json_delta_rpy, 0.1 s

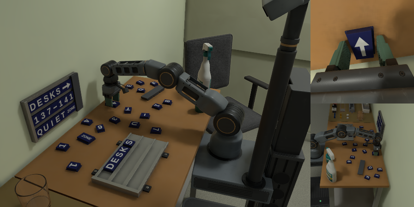R 664 -126 23, 1 1 -100, 17 99 1, 54. Base. Camera 111 970 690, 24 -84 -49, -96 -27 0

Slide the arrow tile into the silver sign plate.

{"arm": {"position": {"x": 0.4, "y": -0.1, "z": -0.7}, "grip": 0.32}}
